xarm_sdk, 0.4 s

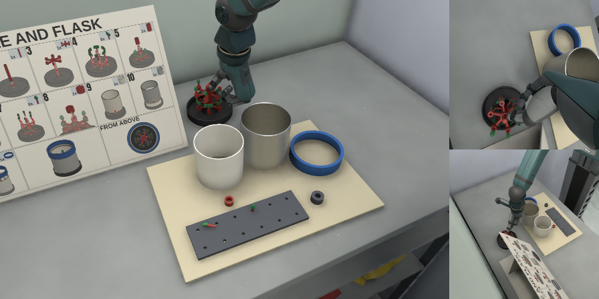R 708 130 68, 60 28 -75, -66 -35 -66, 9, tips 22 16 125, 20 40 114, 6 40 64. Base. Camera 131 447 573, 61 -34 -72, -50 -87 -1
arm.set_servo_cartesian([707.9, 129.7, 67.6, -138.6, -1.2, -63.1])
arm.set_gripper_position(77)
arm.move_thumb(22.2, 16.5, 125.0)
arm.move_index(20.0, 39.8, 114.0)
arm.move_middle(5.5, 40.5, 64.2)
base.move(0.0, 0.0, 0.0)

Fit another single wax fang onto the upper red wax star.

arm.set_servo_cartesian([706.4, 129.5, 68.9, -138.6, -1.2, -63.1])
arm.set_gripper_position(82)
arm.move_thumb(21.0, 16.0, 125.0)
arm.move_index(20.0, 39.9, 114.0)
arm.move_middle(5.5, 40.5, 64.3)
base.move(0.2, 0.0, 0.0)
